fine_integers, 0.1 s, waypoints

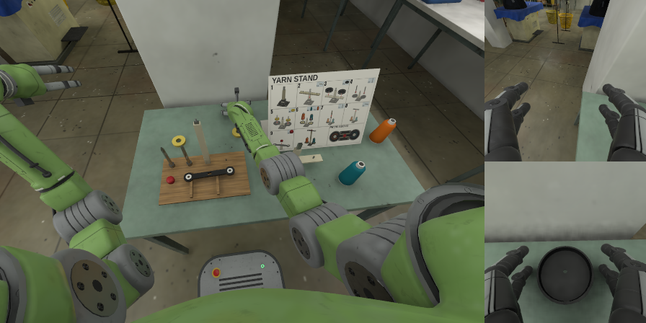R 820 -64 28, 82 1 -57, 1 -100 0, 112, tips 18 -64 147, 18 64 147, -18 64 146, -18 -64 146. L 622 470 348, 83 17 -53, 20 -98 0, 115, tips 19 66 147, 18 -66 147, -18 -66 146, -18 66 147. Base. Camera 103 -7 663, 53 -7 -85, -12 -99 0
82044,-6380,2758,-27821,-65,-14494,11158,1842,-6401,14657,1842,6356,14651,-1842,6360,14649,-1842,-6356,14650,62168,46959,34758,-26481,-2740,-14702,11536,1850,6586,14683,1842,-6550,14653,-1842,-6614,14626,-1842,6560,14658,0,0,0

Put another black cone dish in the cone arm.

81852,-6355,2945,-27907,4,-14551,8728,1842,-4981,14659,1842,5095,14651,-1842,5099,14650,-1842,-5095,14650,62174,46955,34770,-26537,-2689,-14719,11474,1849,6529,14672,1842,-6578,14646,-1842,-6640,14619,-1842,6540,14650,25,-31,-2
